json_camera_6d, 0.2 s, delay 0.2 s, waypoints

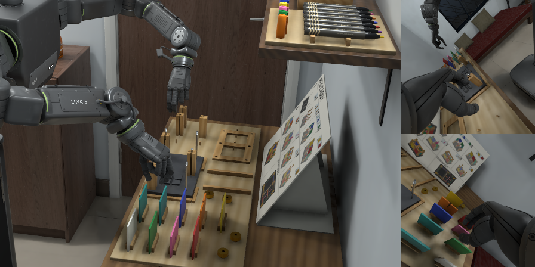R -104 101 1389, -4 90 44, 99 10 -11, 18, tips 13 24 105, 20 55 106, 5 55 105, -8 34 56, -18 32 50. L -79 -81 1798, -4 90 44, 15 -43 89, 33, tips 12 -17 104, 19 -62 105, 6 -62 105, -8 -34 56, -18 -33 50. Base. Camera 868, 4 -90 -44
{"right": {"position": [-0.104, 0.101, 1.389], "rotation": [0.141, -0.434, 0.890, 0.989, 0.097, -0.110], "gripper": 0.018, "thumb": [0.013, 0.024, 0.105], "index": [0.020, 0.055, 0.106], "middle": [0.005, 0.055, 0.105], "ring": [-0.008, 0.034, 0.056], "little": [-0.018, 0.032, 0.050]}, "left": {"position": [-0.079, -0.081, 1.798], "rotation": [-0.988, -0.103, 0.116, 0.149, -0.430, 0.891], "gripper": 0.033, "thumb": [0.012, -0.017, 0.104], "index": [0.019, -0.062, 0.105], "middle": [0.006, -0.062, 0.105], "ring": [-0.008, -0.034, 0.056], "little": [-0.018, -0.033, 0.050]}, "base": [0.000, 0.000, 0.000]}

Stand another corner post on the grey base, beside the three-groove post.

{"right": {"position": [-0.103, 0.101, 1.388], "rotation": [0.150, -0.431, 0.890, 0.988, 0.100, -0.118], "gripper": 0.018, "thumb": [0.013, 0.024, 0.105], "index": [0.020, 0.055, 0.106], "middle": [0.005, 0.055, 0.105], "ring": [-0.009, 0.034, 0.056], "little": [-0.018, 0.033, 0.050]}, "left": {"position": [-0.063, -0.090, 1.888], "rotation": [-0.989, -0.100, 0.112, 0.144, -0.427, 0.893], "gripper": 0.032, "thumb": [0.012, -0.016, 0.105], "index": [0.020, -0.061, 0.105], "middle": [0.005, -0.062, 0.105], "ring": [-0.008, -0.034, 0.056], "little": [-0.018, -0.033, 0.050]}, "base": [0.000, 0.000, 0.000]}
